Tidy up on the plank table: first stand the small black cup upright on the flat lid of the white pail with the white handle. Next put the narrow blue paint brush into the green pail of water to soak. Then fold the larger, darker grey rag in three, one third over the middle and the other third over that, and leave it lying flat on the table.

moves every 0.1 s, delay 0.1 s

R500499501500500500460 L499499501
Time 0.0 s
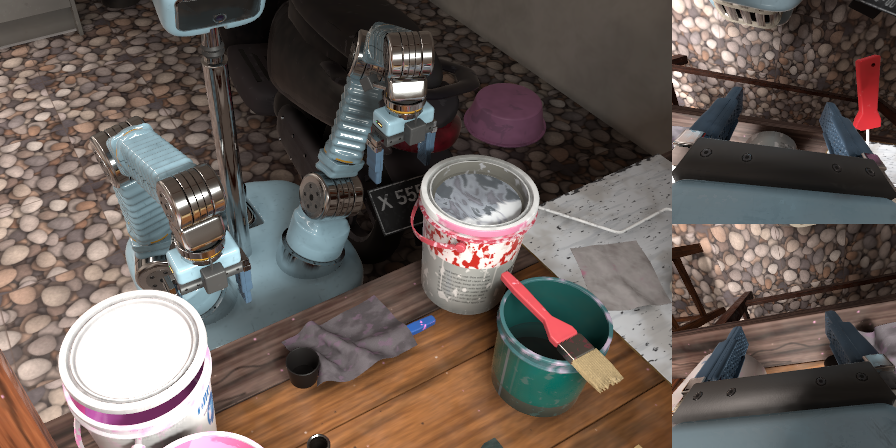C544 R455709417500600500588500548094e415679479 L532699488500600500588500547094e523681556

R505497496498499498460
R514495488494497494460
R523494481491496491460
R529493478489495490465
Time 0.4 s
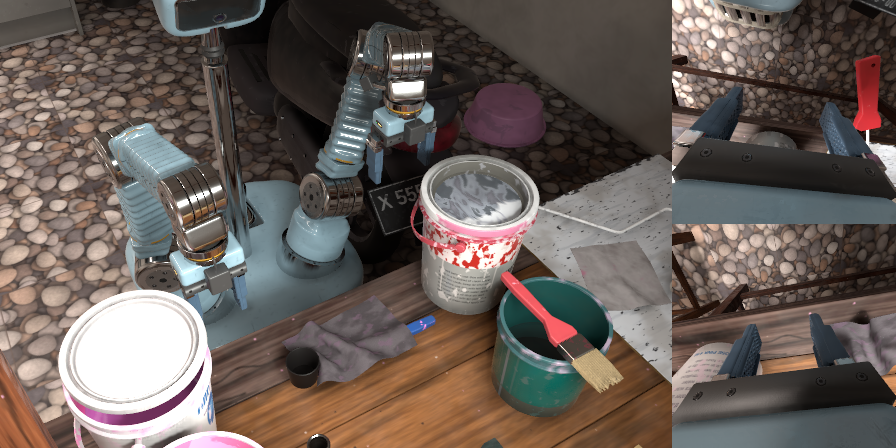C544 R459708414505600495586498550053e416680479 L532699488500600500588500547094e523681556

R532492476488494489500
R532491475487493488500
R532491475487494488500
R532491475487494488500
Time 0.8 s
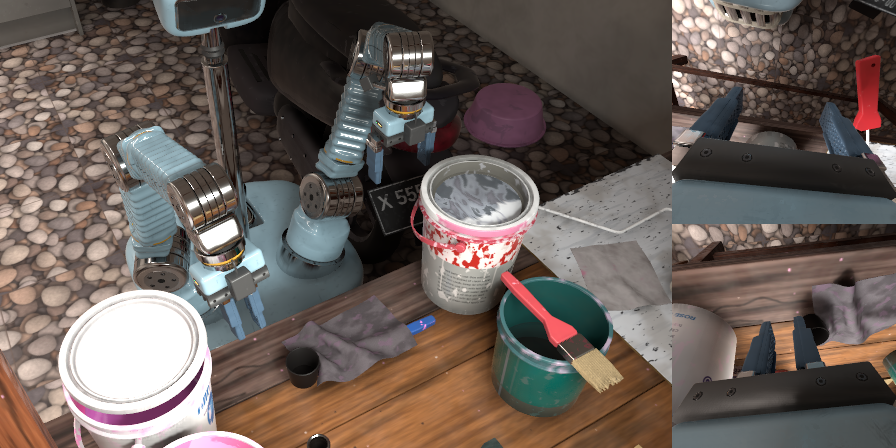C544 R472705404520596480581495558025e419680477 L532699488500600500588500547094e523681556

R530491477488494488500
R527491480489495489500
R519493486492497492500
hold
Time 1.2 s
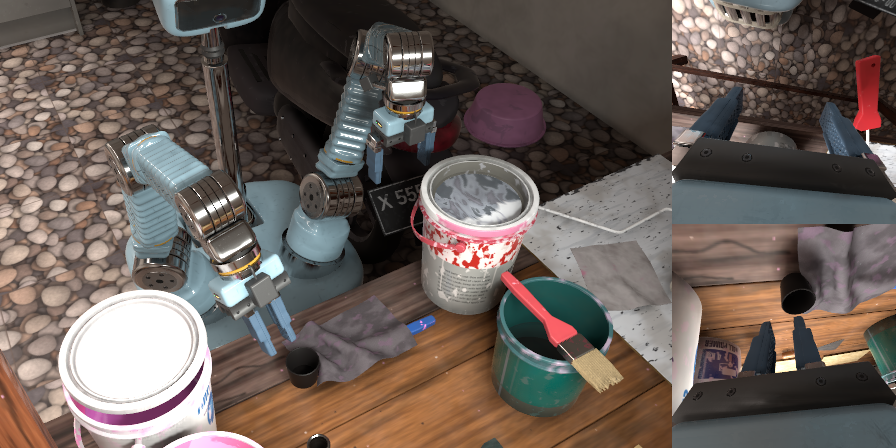C544 R483703395536588468576492564025e421681476 L532699488500600500588500547094e523681556

hold
R499498500
hold
L500498500
hold
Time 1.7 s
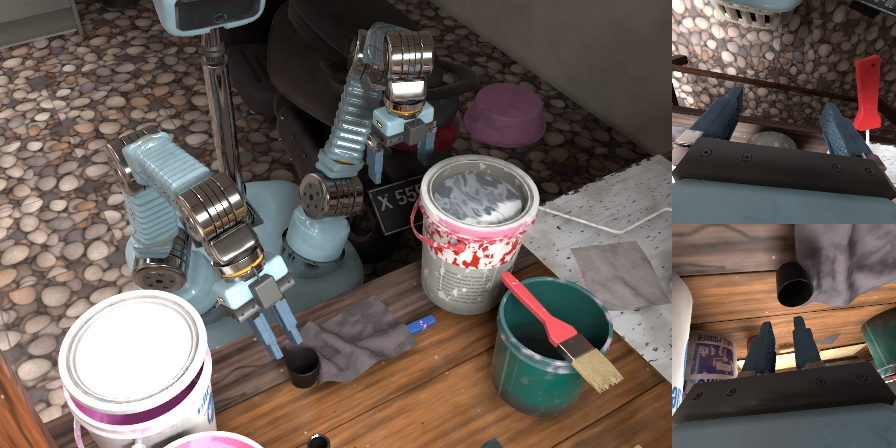C544 R484702394538586467576492565025e422681475 L532699488500600500588500547094e523681556

hold
L499499501
hold
R499498501
R499497502
hold
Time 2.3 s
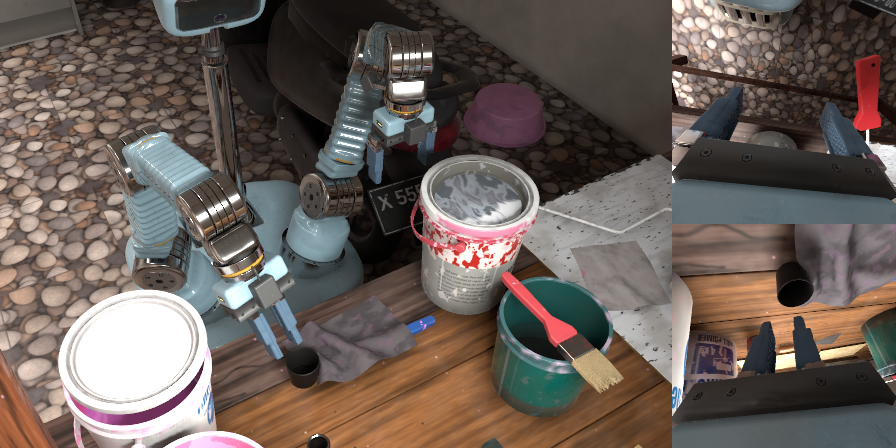C544 R484702394538586467576492565025e422681475 L532699488500600500588500547094e523681556

hold
hold
R501509499499499500500
R502518498
R502524498e497499504
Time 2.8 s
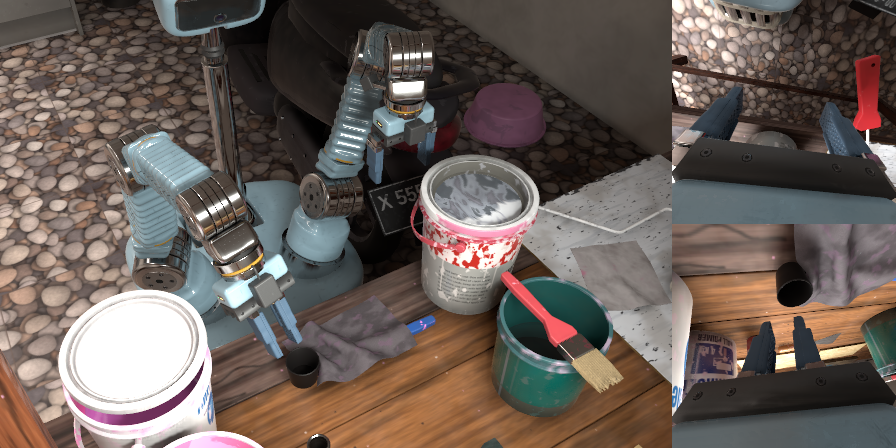C544 R485703394538586466575492565025e421681476 L532699488500600500588500547094e523681556

R502522498
R503520499
R502516498
R502514498
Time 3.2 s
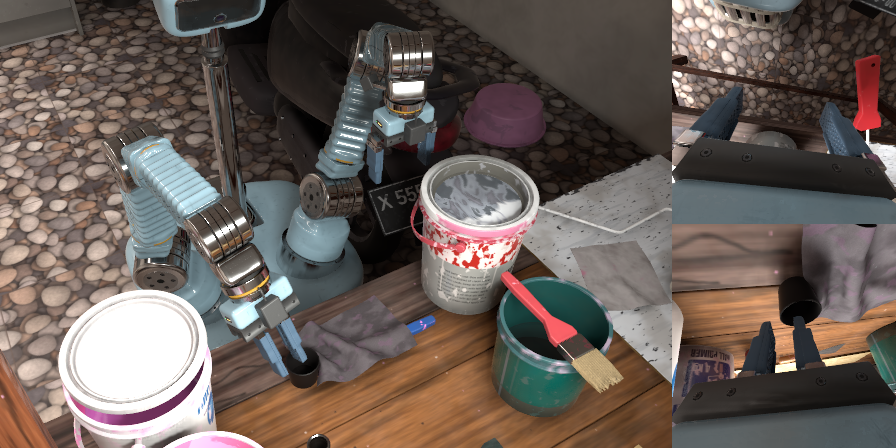C544 R486713393538586466575493566025e420681477 L532699488500600500588500547094e523681556

R502513498
R501508499
hold
hold
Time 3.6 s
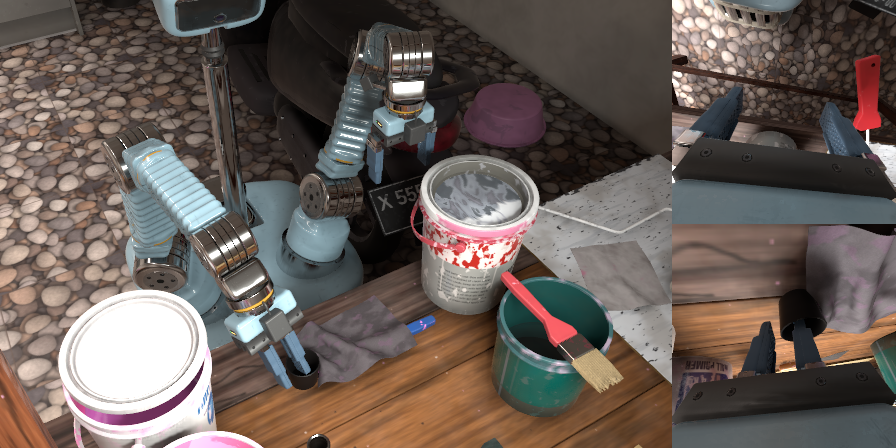C544 R487718392538586466575493566025e420681477 L532699488500600500588500547094e523681556

R499498501500500500484
hold
hold
hold
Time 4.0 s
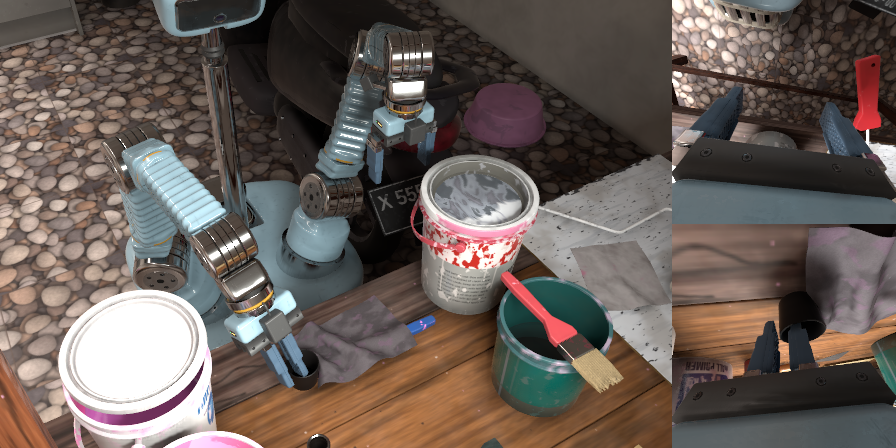C544 R487718392538586466575493566012e420681477 L532699488500600500588500547094e523681556

hold
hold
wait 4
R500497501 L499496501
R500491501e501491501 L500490501e500491500
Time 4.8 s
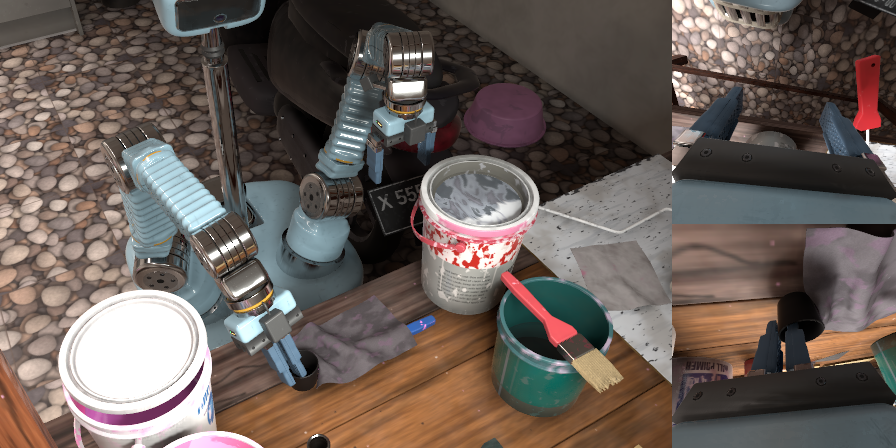C544 R487718392538586467575493566011e420681477 L532699488500600500588500547094e523681556

R500481500e501482501 L500482500e500482500
R499473500e500476500 L499474500e500476499
R499470500e501477499 L499471501e502477497
R499471501e501477500 L500471501e502477497
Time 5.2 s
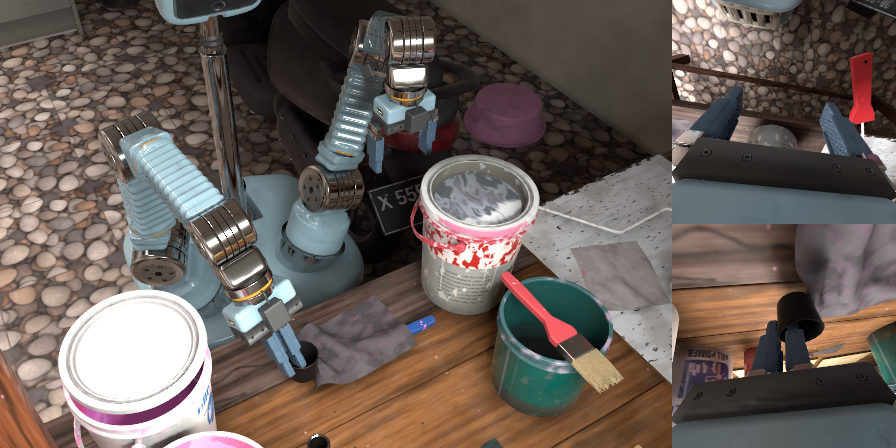C544 R487711392538586466575493566011e420675477 L532692488500600500588500547094e523676556

R500474501e501477500 L500474500e501477499
R500477501e500477500 L499477500e500477500
R499483500e499477501 L499483501e498478504
R499491501e499486501 Le498486504
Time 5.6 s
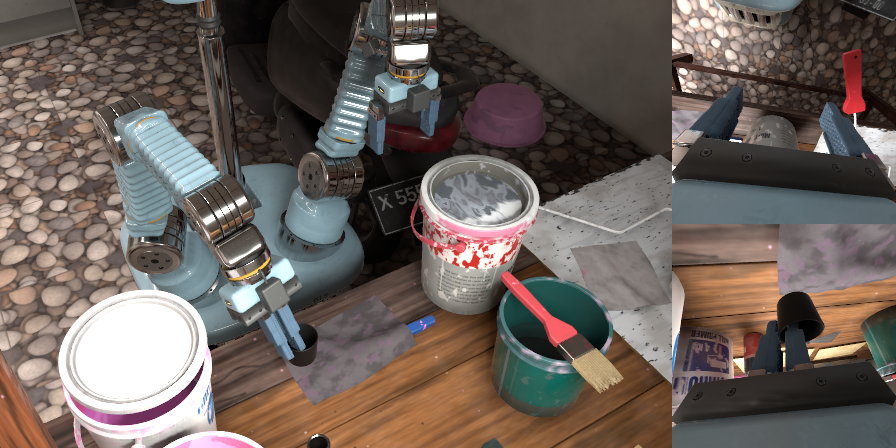C544 R487701392538586466575493566011e420666477 L532682488500600500588500547094e524666555

hold
hold
hold
hold
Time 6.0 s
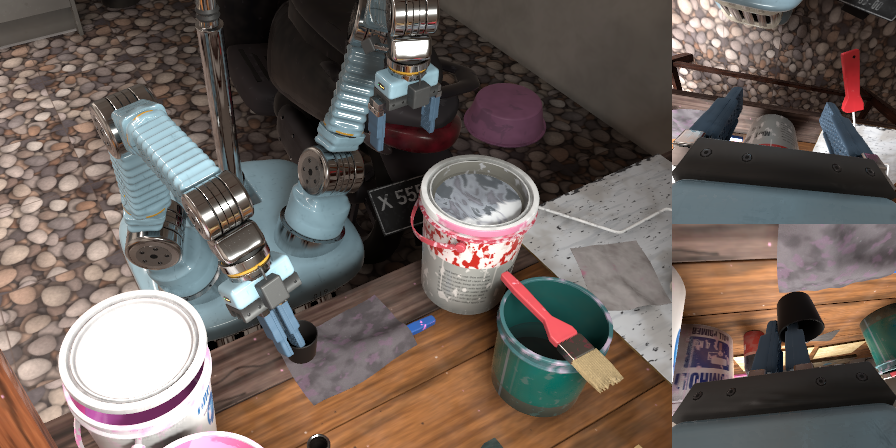C544 R487700392538586466575493566011e420662477 L532681488500600500588500548094e523663556

hold
R494487499500503500500
R487474498500506500500
R481461498500509499500
R477455498500511500500
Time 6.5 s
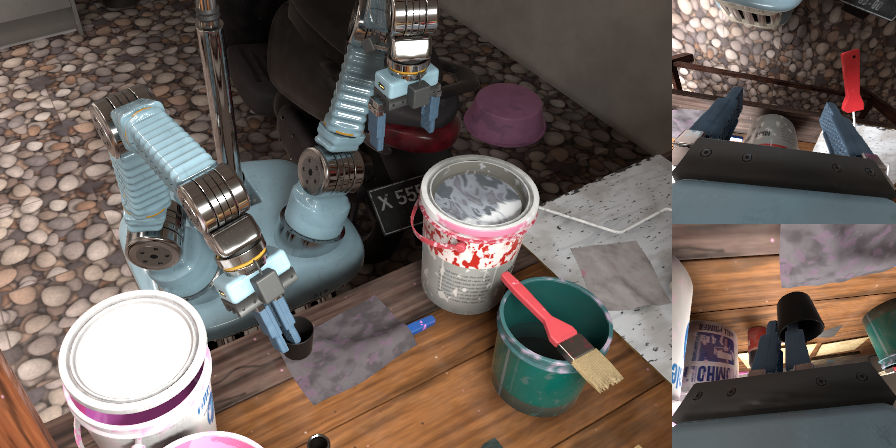C544 R485695391536586465578493563011e420662477 L532681488500600500588500547094e523663556

R475451497500513500500
R474451496500513500500
R470454494500514500500
R466458492500513500500
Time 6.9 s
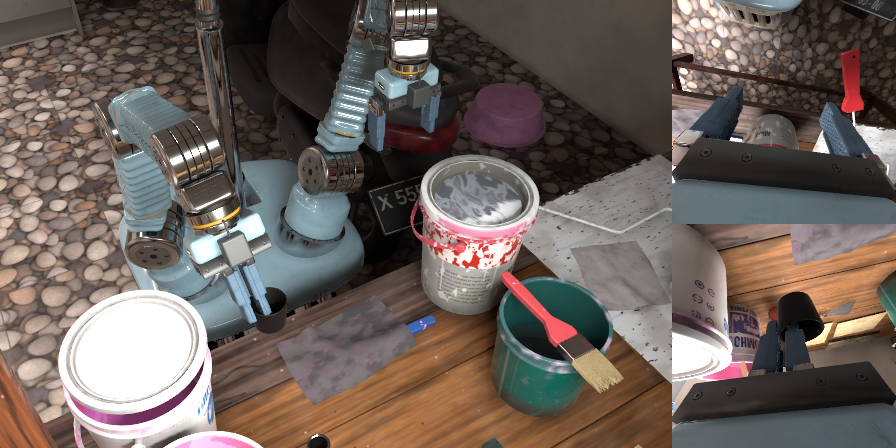C544 R475677390531586460587492549011e421662476 L532681488500600500588500547094e523663556

R460467488500510500500
R455477483
R452488480500502500500
R451496479
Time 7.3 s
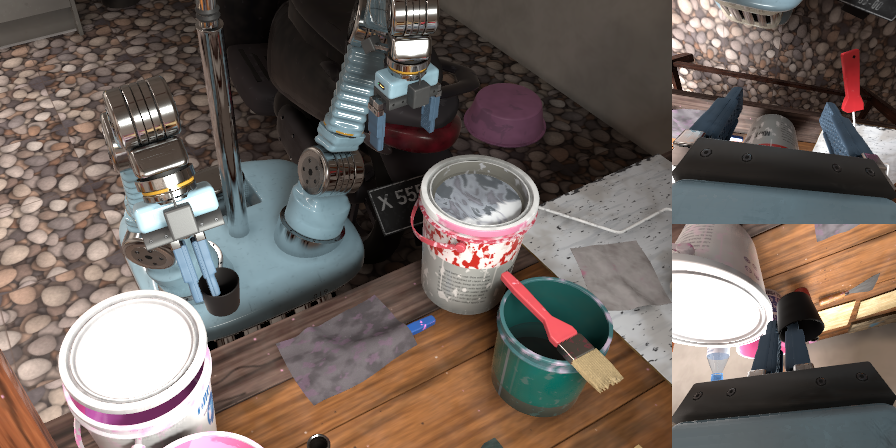C544 R460664386525586456593492537011e423665468 L532681488500600500588500547094e523663556

R450500479
R452502479
R463508484
R477513490
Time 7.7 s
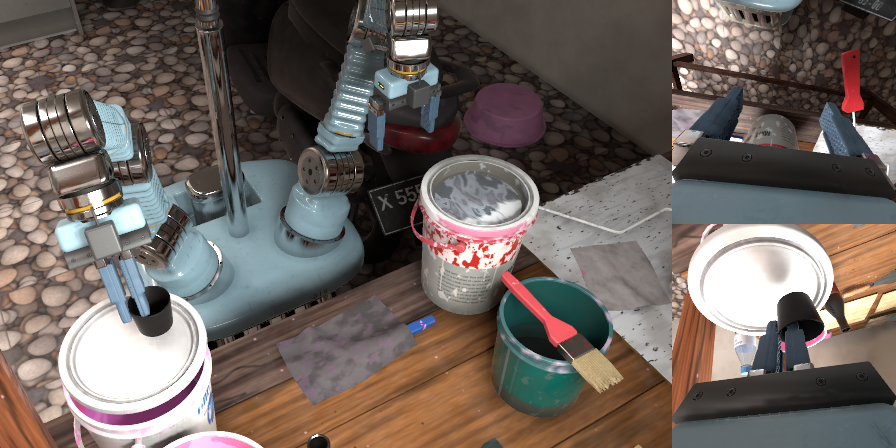C544 R440663377525586456593492537011e417668460 L532681488500600500588500547094e523663556

R490510497
R497503499499500501500
R500499501
hold
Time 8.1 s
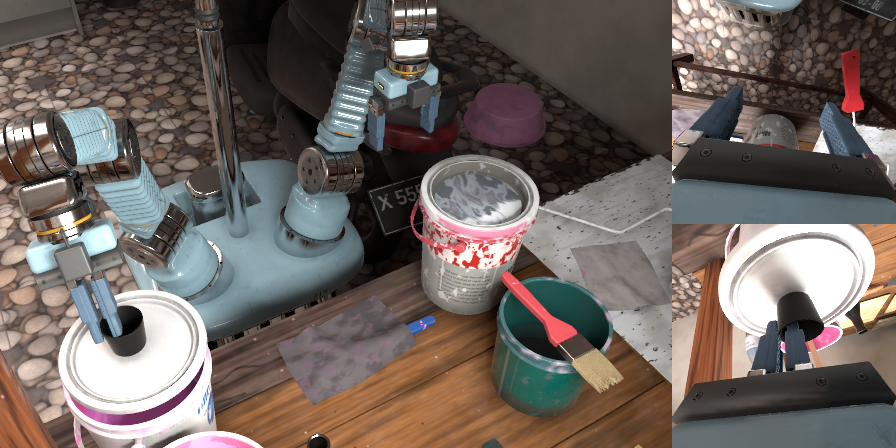C544 R434668374525586456593492537011e413666463 L532681488500600500588500547094e523663556

hold
hold
R502495495
R504493490
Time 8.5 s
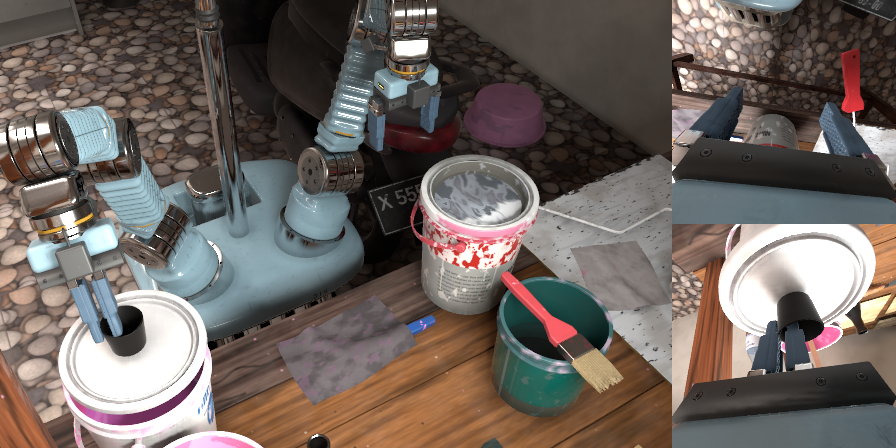C544 R434668374524586455593493537011e413666463 L532681488500600500588500547094e523663556

R505498486
R504503487
R502503492
hold
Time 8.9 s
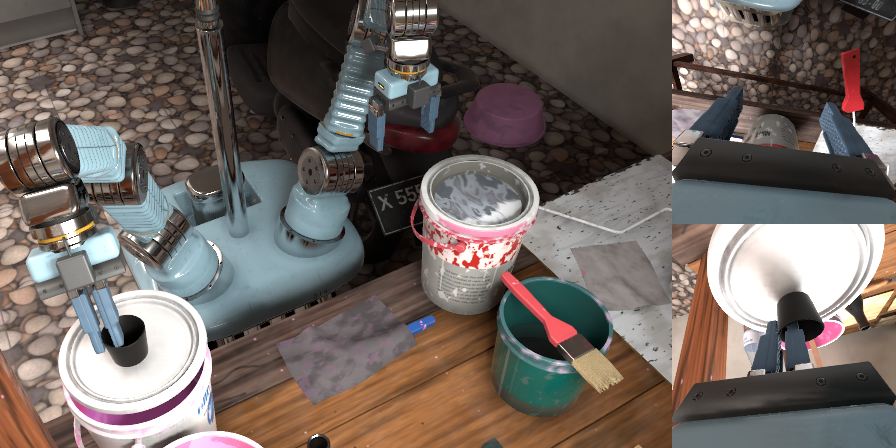C544 R436667369524586455593493537011e417671454 L532681488500600500588500547094e523663556

hold
hold
R500498501
hold
hold
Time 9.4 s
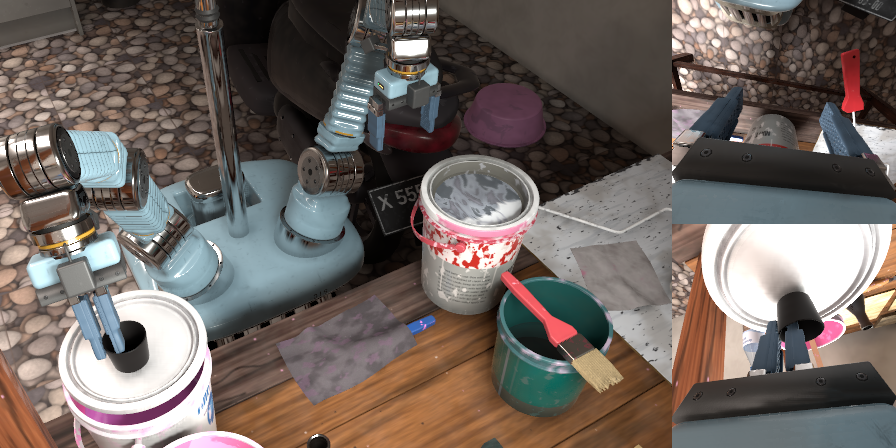C544 R436668368524586455593493537011e417672453 L532681488500600500588500547094e523663556

hold
R500501501
R500503501
R500504501
R499504502
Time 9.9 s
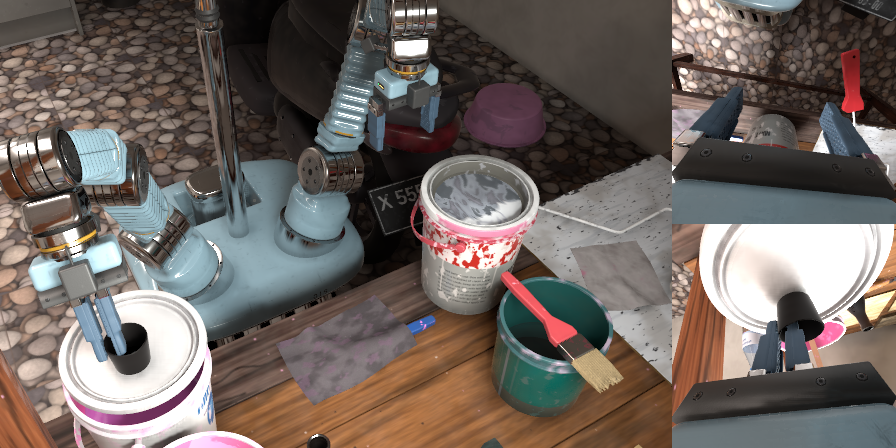C544 R436669368524586455593493537011e417671454 L532681488500600500588500547094e523663556

R500504501
R500498501
hold
hold
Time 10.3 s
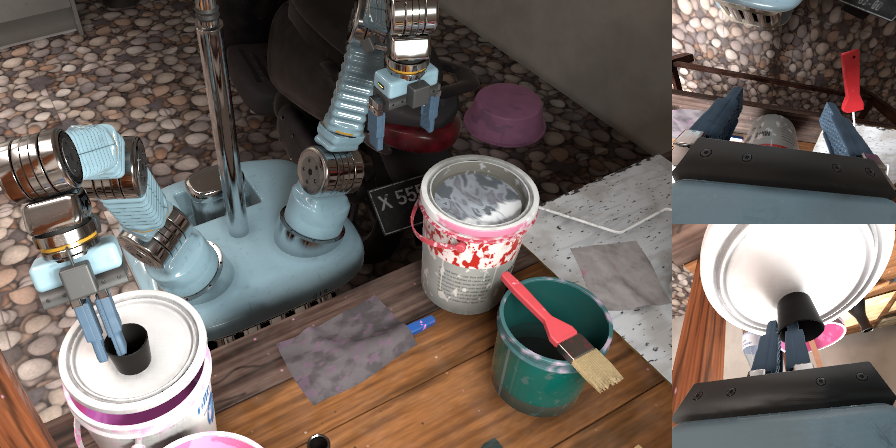C544 R436669368524586455593493537011e416669456 L532681488500600500588500547094e523663556

hold
hold
hold
R499499501500500500514
hold
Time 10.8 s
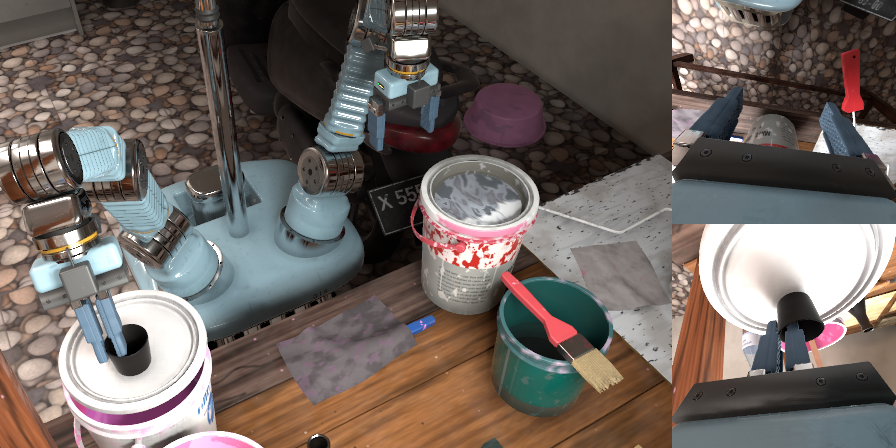C544 R436669368524586455593493537011e416670456 L532681488500600500588500547094e523663556

hold
hold
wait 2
R498484505496501498500
R499472509493499497500
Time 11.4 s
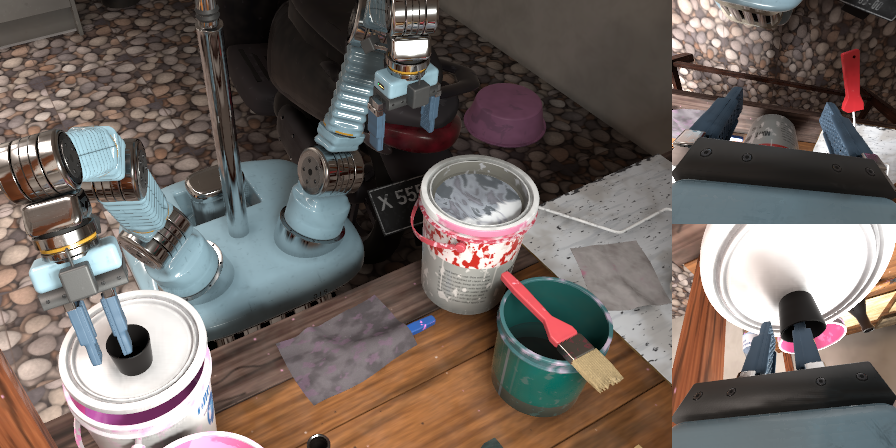C544 R436669368524586455593493537024e416670456 L532681488500600500588500547094e523663556

R511474519494491499500
R528488526498482503500
R540498533500477505500
R543503534501475506500
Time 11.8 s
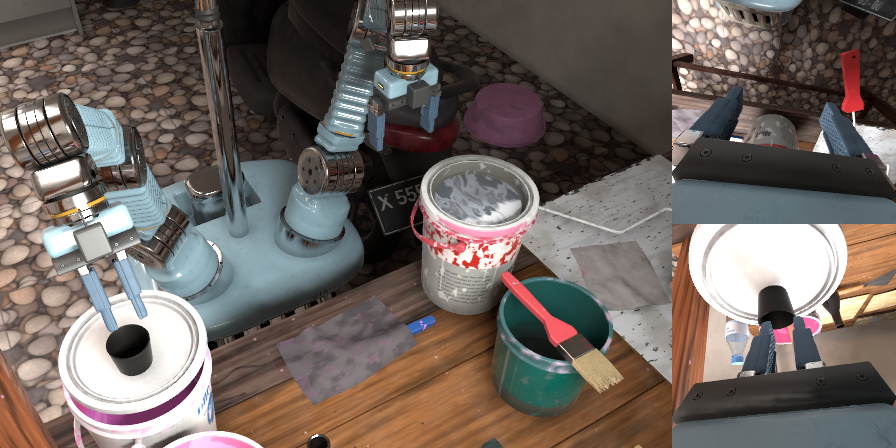C544 R443661376531583454586496551024e416668460 L532681488500600500588500548094e523663556

R545505536502473506500
R544507534503474506500
R544509533503474506500
R544511532502474506500
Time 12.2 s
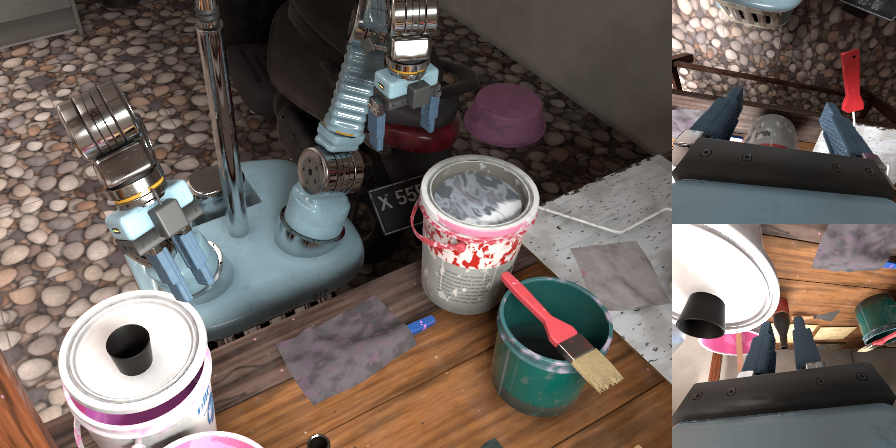C544 R461664390538587469562501578024e419666464 L532681488500600500588500547094e523663556

R544514530502474506500
R546517529502474506517
R547521526502476506500
R548524524501479504500
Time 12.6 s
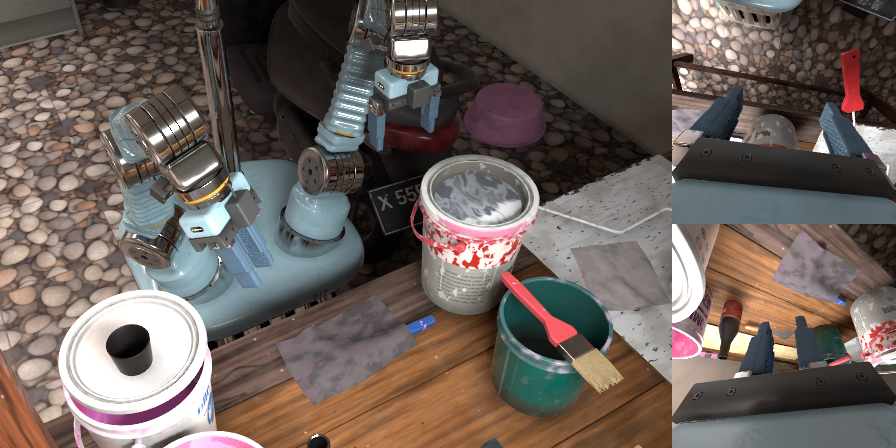C544 R480671401538591486530503595036e426667464 L532681488500600500588500547094e523663556

R547526520500482503500e523504505
R547528519500483503500
R547531516500483503500
R545532514501484502500
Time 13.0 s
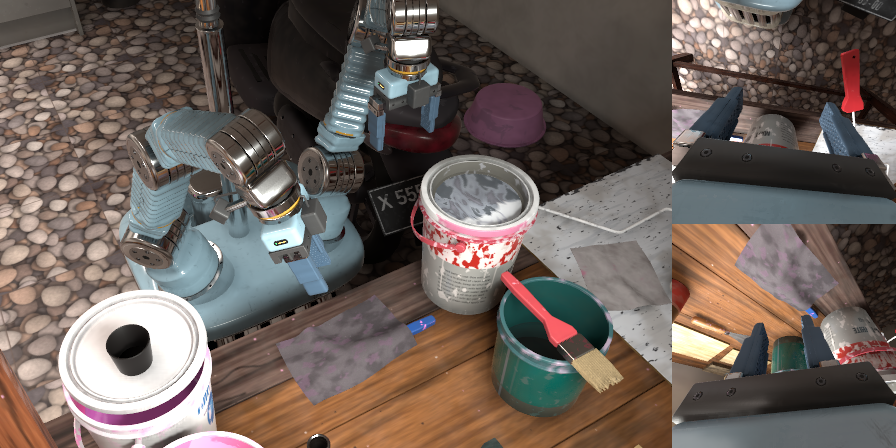C544 R499682409535593496505503600041e435669465 L532681488500600500588500547094e523663556

R545533512501484502500
R545534512500484502500
R544534512500485502500
R543534512500485502500
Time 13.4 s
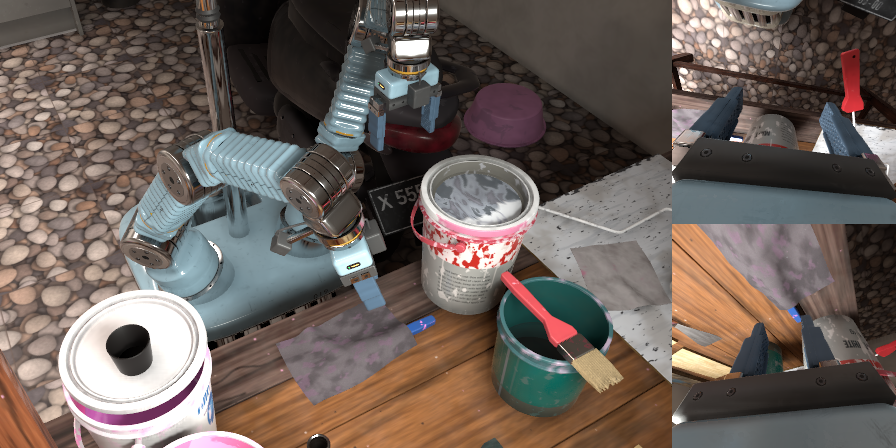C544 R518697414532595504482502598041e447675463 L532681488500600500588500547094e523663556

R542537512500484502500
R538538511500484502500
R528537510500485502500
R518532509500488502500
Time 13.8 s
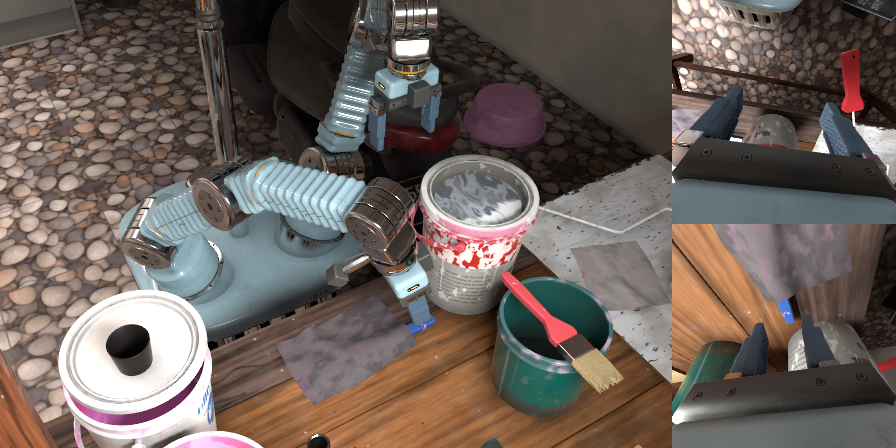C544 R535712418527596511461501592041e460685459 L532681488500600500588500547094e523663556

R507518506500493501500
R501506502500497500500
R499499500
hold
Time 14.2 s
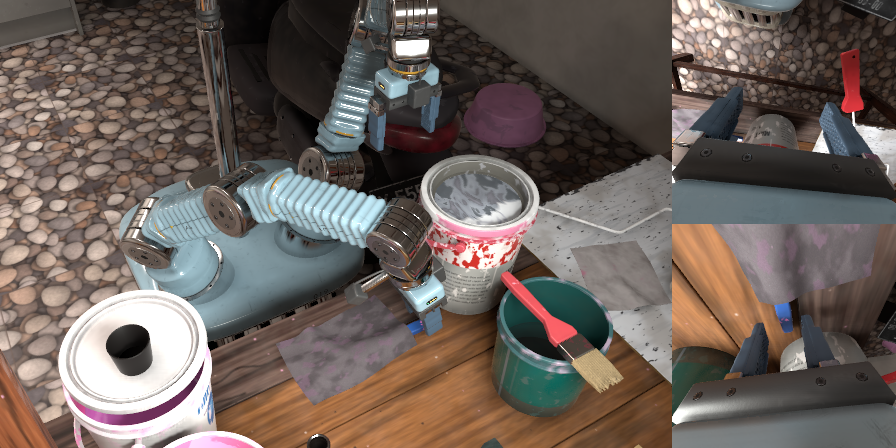C544 R538719420524596513452500588041e464689459 L532681488500600500588500547094e523663556

hold
R498499501
R498501501
R498503501
R499504501
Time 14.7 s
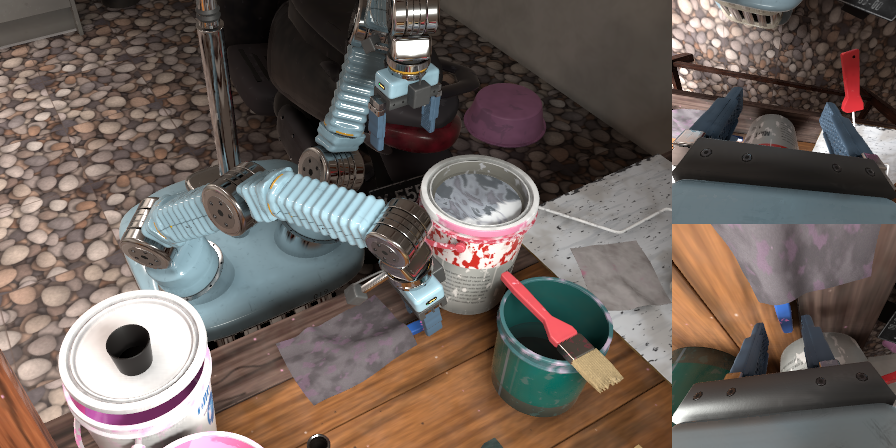C544 R538720420524596513453500588041e463688459 L532681488500600500588500547094e523663556

R499503501
R498503501
R498504501
R498504501
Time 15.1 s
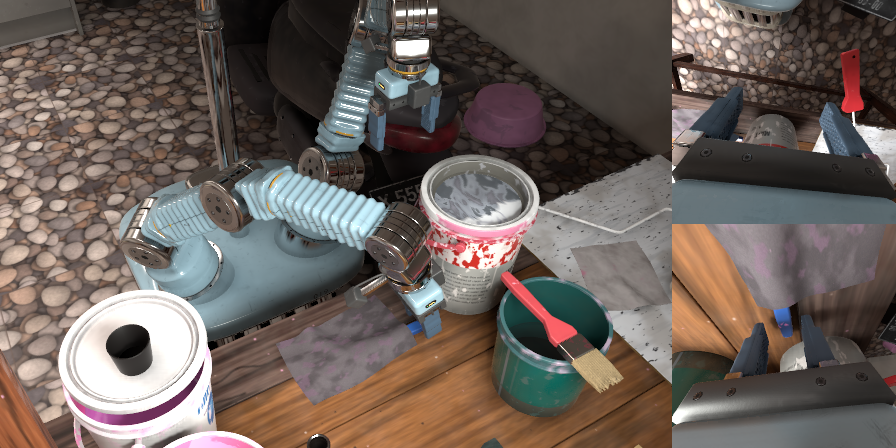C544 R538722420524596513452500588041e463687460 L532681488500600500588500547094e523663556

R499504501
R498503501
R499504501
R499504500
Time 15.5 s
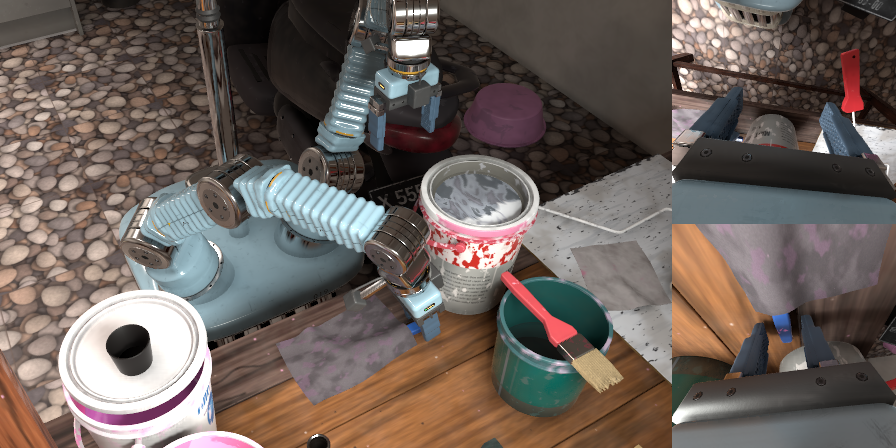C544 R538724420524596513452500588041e462685461 L532681488500600500588500547094e523663556

R499504500e502500503
R499499500e501501499
hold
hold
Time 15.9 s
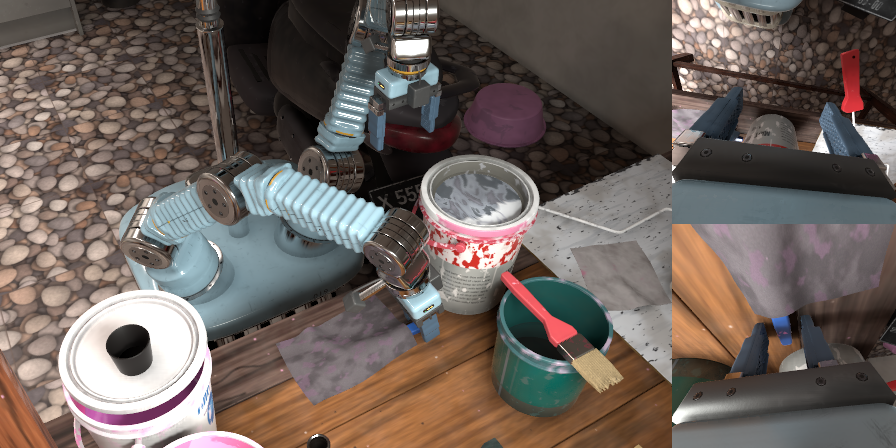C544 R538725420524596513453500588041e462685461 L532681488500600500588500547094e523663556

hold
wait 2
R499498500
R499497500500500500492
hold
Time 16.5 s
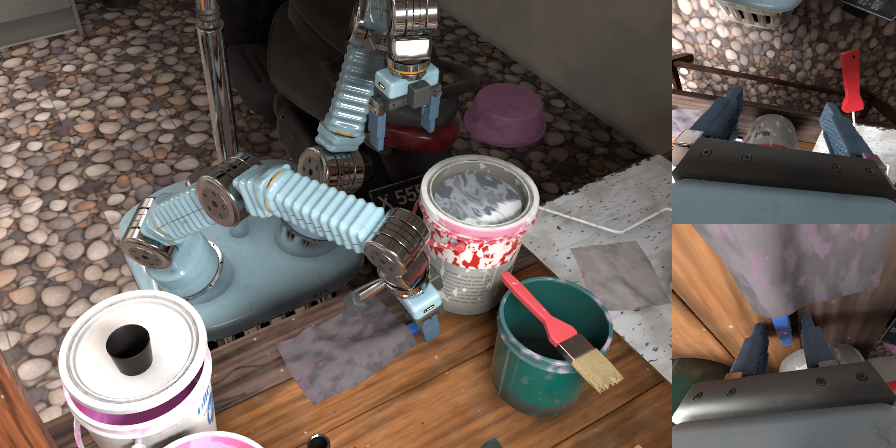C544 R538725420524596513453500588041e461685461 L532681488500600500588500547094e523663556

R499498501500500500492
hold
R499499501500500500492
hold
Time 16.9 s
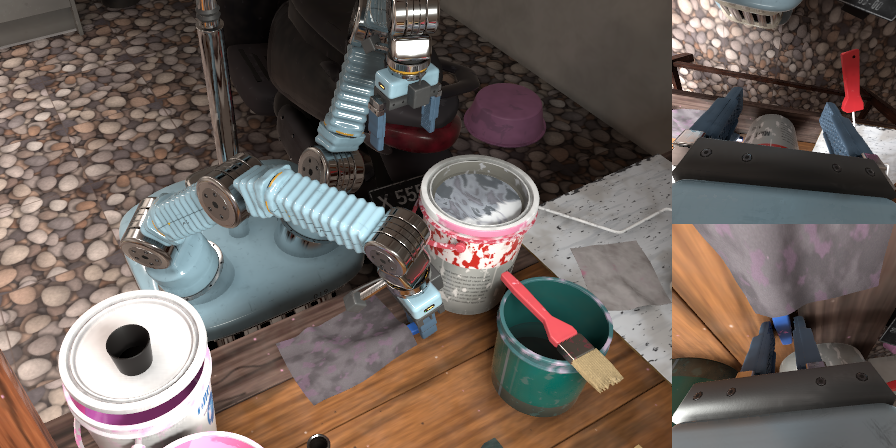C544 R538724420524596513453500588025e462685461 L532681488500600500588500547094e523663556

R499498500500500499492
R499498500
hold
hold
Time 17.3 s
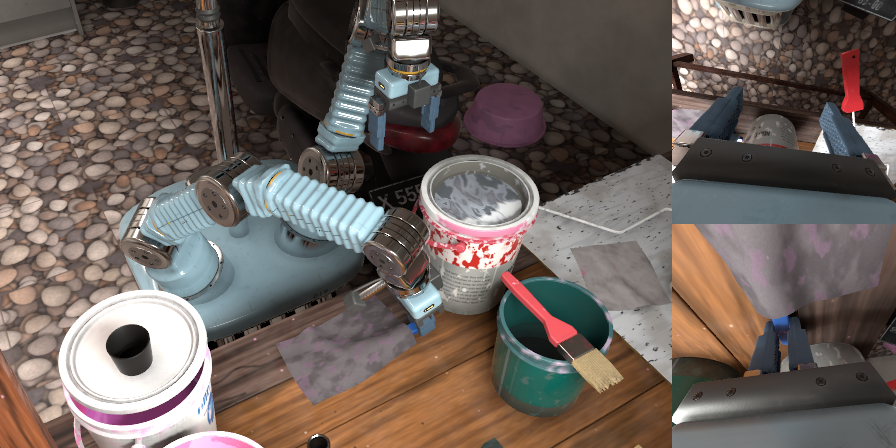C544 R538724420525596513453500588015e461685461 L532681488500600500588500547094e523663556

R499499500500500500493
R502493498501501497500
R509484494504504492500
R514476489506506488500
R517473487507507486500
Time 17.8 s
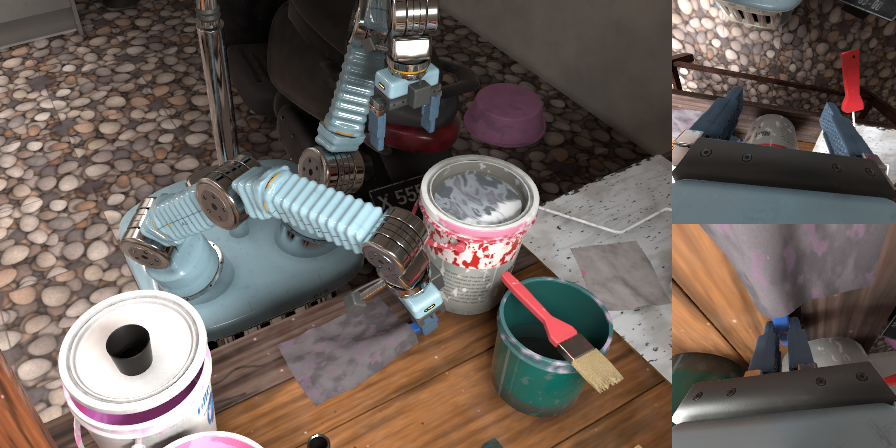C544 R539722419529595514455500589015e461686459 L532681488500600500588500547094e523663556

R516471485507507485500
R514472486506508484500
R512473485505509484500
R511474485504509483500
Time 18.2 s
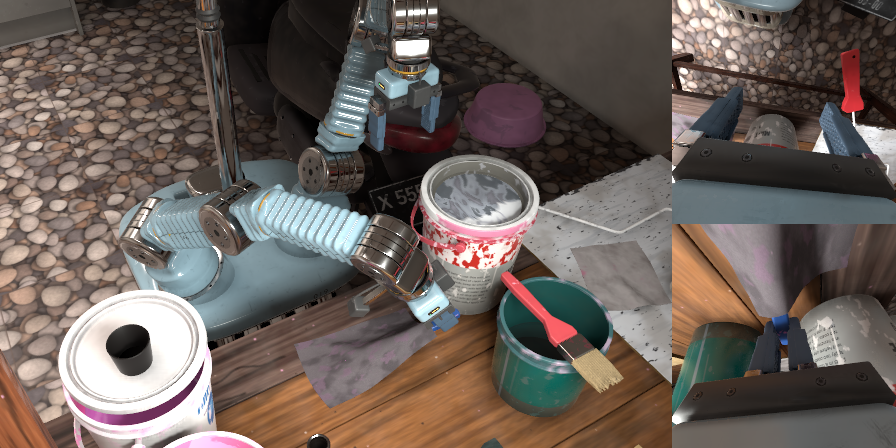C544 R546711413549585519464500593015e462692452 L532681488500600500588500547094e523663557

R511475485504509483500
R509475484504509483500
R509474484503509483500
R508474484503509483500
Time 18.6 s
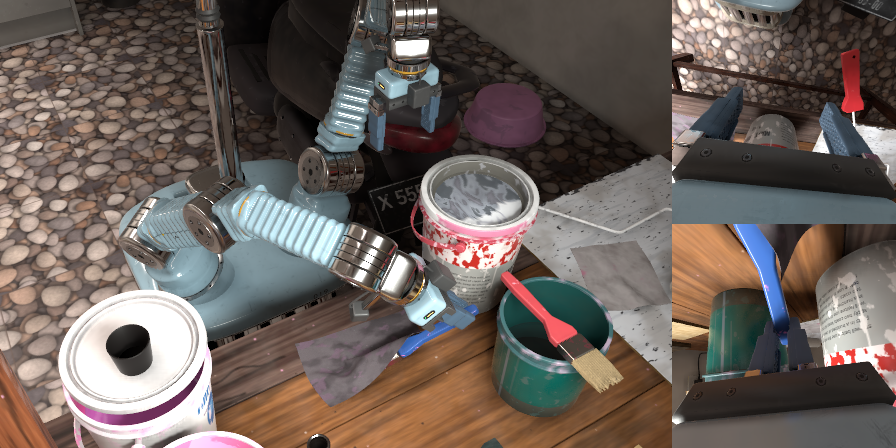C544 R551702407569571516476501597015e456688450 L532681488500600500588500547094e523663557

R507474485504510483500
R507475486504509483500
R506474487503509483500
R506474487501509483500
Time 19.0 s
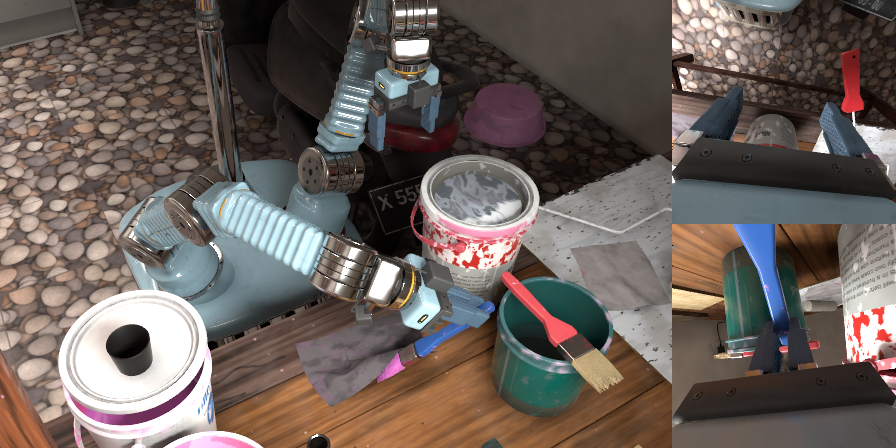C544 R554692401585551509489501599015e450684450 L532681488500600500588500547094e523663557

R504473489500508483500
R503473490500508482500
R501473492500508482500
R500472493500508482500
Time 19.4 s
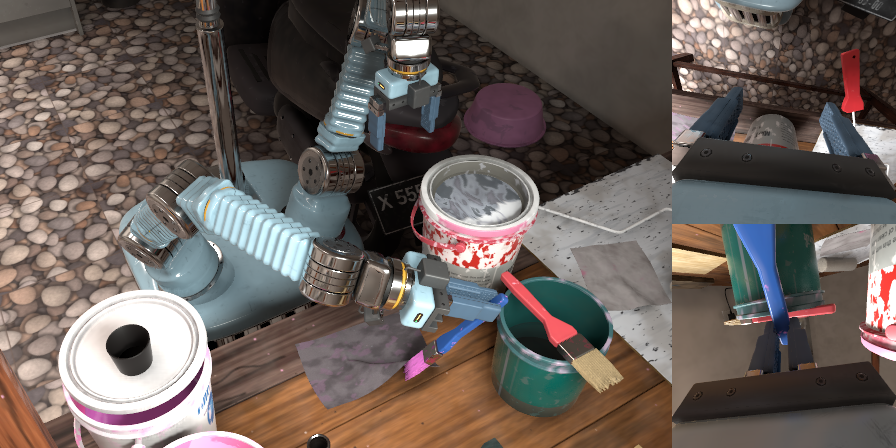C544 R556682396595530500500501600015e443680450 L532681488500600500588500547094e523663557

R497468495499507482500e485494500
R493462495499505482500
R489454498499503482500
R484446500498501481500
